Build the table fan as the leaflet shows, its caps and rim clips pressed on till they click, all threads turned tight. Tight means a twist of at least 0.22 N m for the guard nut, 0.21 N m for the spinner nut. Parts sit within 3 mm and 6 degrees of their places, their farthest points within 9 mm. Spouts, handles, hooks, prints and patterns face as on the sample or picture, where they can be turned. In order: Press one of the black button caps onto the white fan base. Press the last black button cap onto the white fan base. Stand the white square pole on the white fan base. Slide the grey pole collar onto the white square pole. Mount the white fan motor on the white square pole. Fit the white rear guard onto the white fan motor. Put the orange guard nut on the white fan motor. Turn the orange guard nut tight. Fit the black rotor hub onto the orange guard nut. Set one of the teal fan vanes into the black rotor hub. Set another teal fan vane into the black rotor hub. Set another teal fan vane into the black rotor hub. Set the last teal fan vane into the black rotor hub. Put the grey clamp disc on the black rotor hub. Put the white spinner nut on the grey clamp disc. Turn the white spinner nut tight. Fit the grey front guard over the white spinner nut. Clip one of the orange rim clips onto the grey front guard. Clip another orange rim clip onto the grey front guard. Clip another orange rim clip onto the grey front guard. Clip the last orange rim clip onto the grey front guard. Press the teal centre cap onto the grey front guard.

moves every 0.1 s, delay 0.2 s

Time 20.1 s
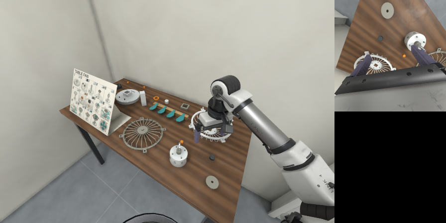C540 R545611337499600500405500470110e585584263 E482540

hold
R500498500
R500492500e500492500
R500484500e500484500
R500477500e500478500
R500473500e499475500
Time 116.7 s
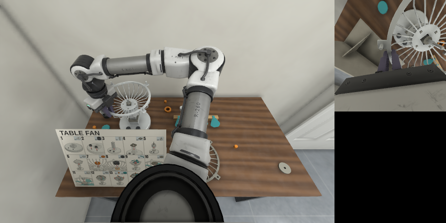C552 R438621340500600500548501588010e527555332 E500552

hold
R500500500
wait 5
R500500500500500500516
hold
hold
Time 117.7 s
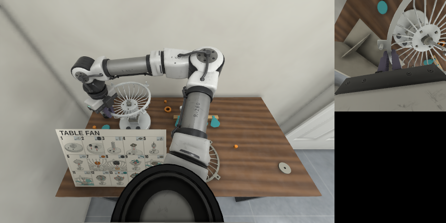C552 R438621340500600500548500588010e527555332 E500552

hold
hold
hold
R500494500500500500538
R500483500
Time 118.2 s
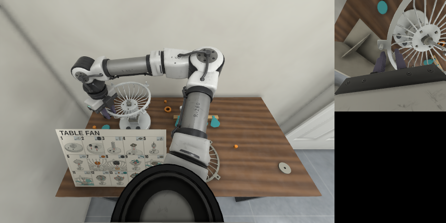C552 R438621340500600500548500588033e527555332 E500552

R503475502
R509477507
R519483515500498500500
R532489525500497500500
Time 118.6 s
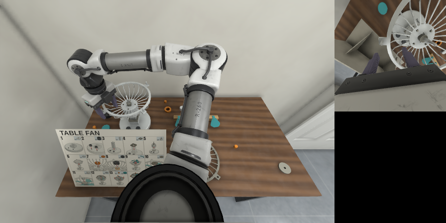C552 R439613341500600500548500588064e529551330 E500552

R541492533500495500500
R545495537500493500500
R545496537500491500500
R546496537500491499500
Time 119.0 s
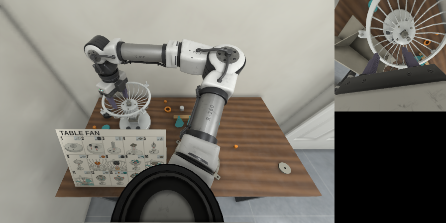C552 R457610355499600500541500591064e540552326 E500552

R546497537500491499500
R545501537500490500500
R544508537500490500500
R542517535500490500500
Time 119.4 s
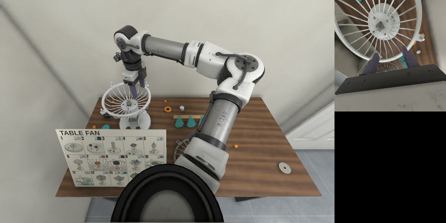C552 R473609368500600500530500596064e550555321 E500552

R539527532501490500500
R534537528501490500500
R531543525501491499500
R529546524500491499500
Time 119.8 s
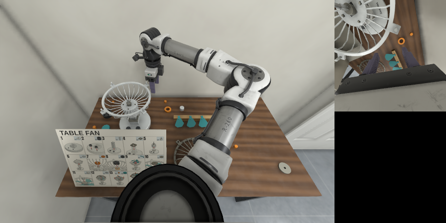C552 R489619381499600500516500599064e555563320 E500552

R528546523500490500500
R526547522500490500500
R522550518501491500500
R514554512501492500500
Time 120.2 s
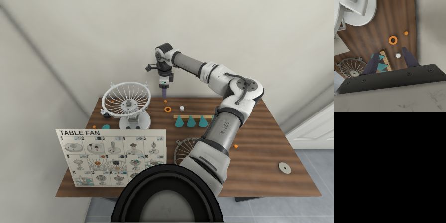C552 R502641392500600499500501600064e556573320 E500552

R507555506501494500500
R502553503501496500500
R498544499
R494528493
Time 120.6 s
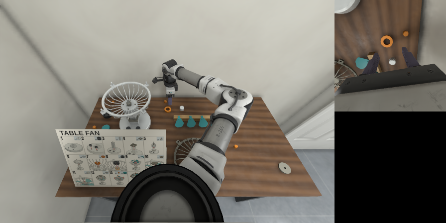C552 R505663394500600500492500600064e555584321 E500552

R492513490500500500500
R495504493
hold
hold
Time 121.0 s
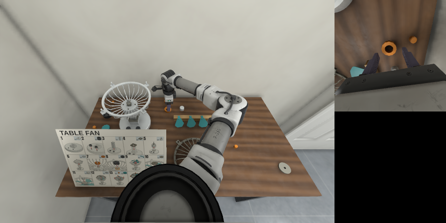C552 R503669391500600500492500600064e554588321 E500552

R500508500
R499516500
R499518500
R499513500
R500507500
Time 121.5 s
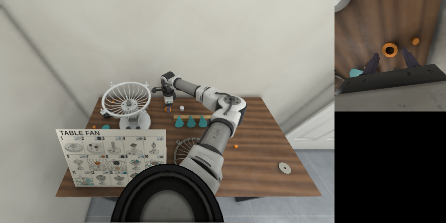C552 R502674391500600500492500600064e554591321 E500552

R500503500
hold
R500500500500500500460
R500500500500500500460
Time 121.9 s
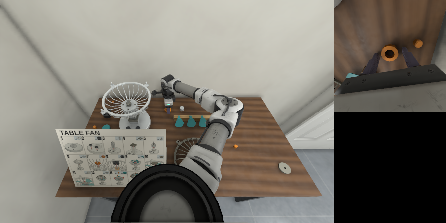C552 R502676391500600500492500600064e553592321 E500552

R500500500500500500460
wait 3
R500499500500500500460
R500499500500500500460
R500500500500500500490
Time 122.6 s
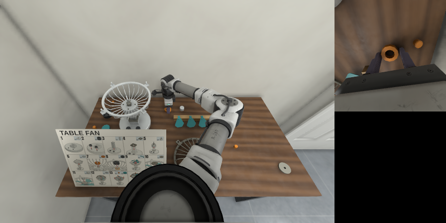C552 R502676391500600500492500600044e553592321 E500552

R500500500500500500490
R500500500500500500490
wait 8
R501493502
R503486504
R506480506
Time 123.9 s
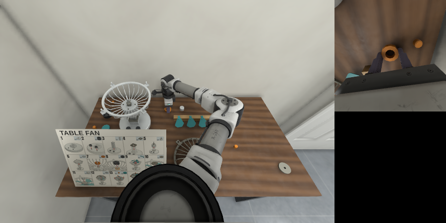C552 R502675391500600500492500600043e553591321 E500552

R506476507
R504463505
R501451502e504478500
R498444499500498500500
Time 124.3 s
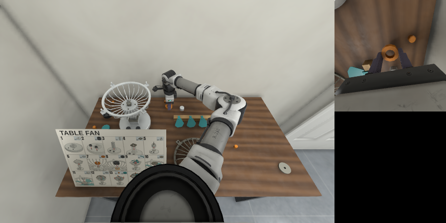C552 R505664394500600500492500600043e554585321 E500552

R495444496500496500500
R489448493500490500500
R483454490499485500500
R480461489499482500500
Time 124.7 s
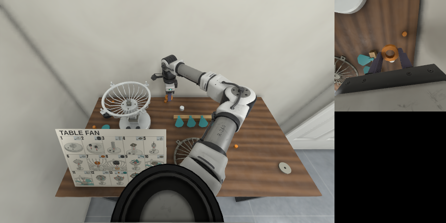C552 R503641393500600501486499599043e556574320 E500552

R481466490500480500500
R483468491500480500500
R482468490499480500500
R482468490500480500500
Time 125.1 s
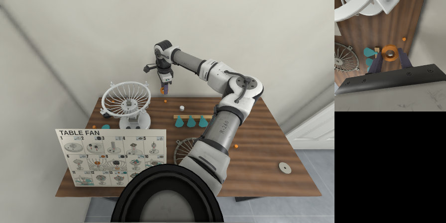C552 R496628389500600500463500593043e554567321 E500552

R481469490500480500500
R481469489500480500500
R479471488499480500500
R477476487500481500500
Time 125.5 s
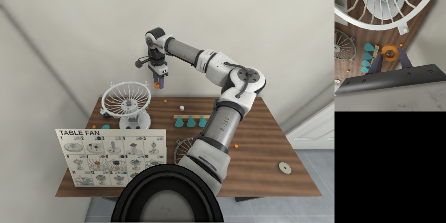C552 R488614385500600500438500579043e552561321 E500552

R473483485500481500500
R470491483500480500500
R467497482500480500500
R466501482500480500500
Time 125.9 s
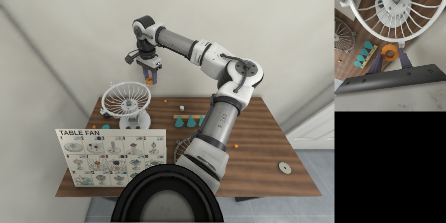C552 R477605378500600500417500556043e547557323 E500552

R466502482499481500500
R464503480499481500500
R462504479500482500500
R467507481500487500500
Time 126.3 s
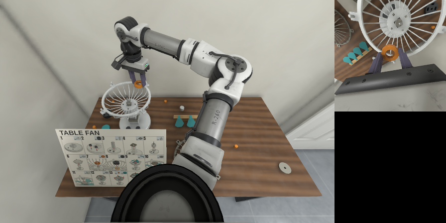C552 R464606372500600500406500534043e540558327 E500552

R476512486500493500500
R487525493500497500500
R495537498
R500539501
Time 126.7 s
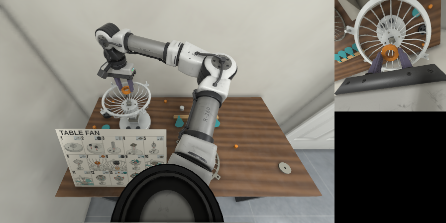C552 R452609365500600500402500518043e534560331 E500552

R501531501
R501517500
R500506500
hold
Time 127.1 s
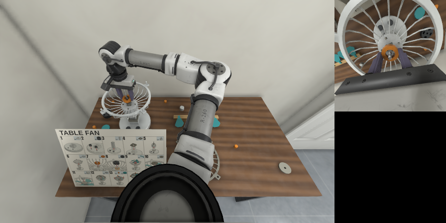C552 R452624365500600500402500517043e535566331 E500552

R500500500
hold
R500502500500500501500
R500504500
R500505500
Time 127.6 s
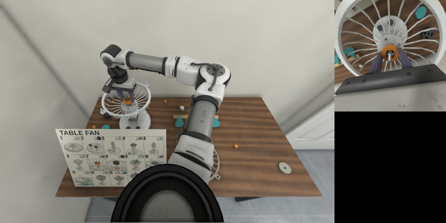C552 R452624365500600500402500518043e535566331 E500552

R500505500
R500505500
R500506500
R500506500
